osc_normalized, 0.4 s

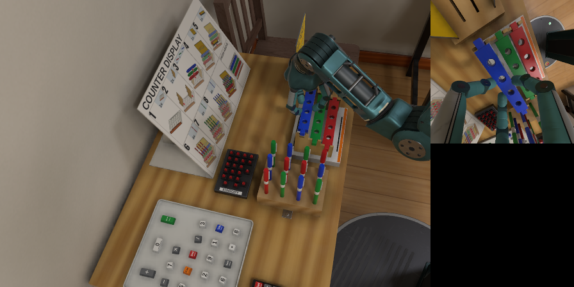R 436 -56 112, -8 1 -100, -76 65 7, 29, tips 0 -20 150, 24 14 152, -17 10 151. Base. Camera 161 578 936, 40 -41 -82, -81 -58 -11

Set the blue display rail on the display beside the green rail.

[-0.011, 0.038, -0.032, -0.053, -0.025, -0.002, 0.81, 0.000, 0.000, 0.000, 0.000, 0.000, 0.000, 0.000, 0.000, 0.000, 0.000, 0.000, 0.000]
